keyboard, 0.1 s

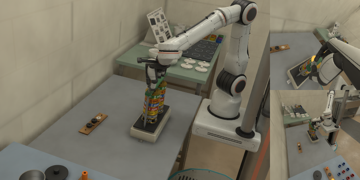R 131 644 1316, -1 100 9, -15 -10 98, 8, tips 24 45 155, 25 84 157, 9 64 89, -14 61 80, -31 60 72. Base. Camera 1688, 4 45 89, 100 -9 0

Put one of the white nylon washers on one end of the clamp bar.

> x8 middle 0 0 2 ring 0 -1 1 little 1 0 1
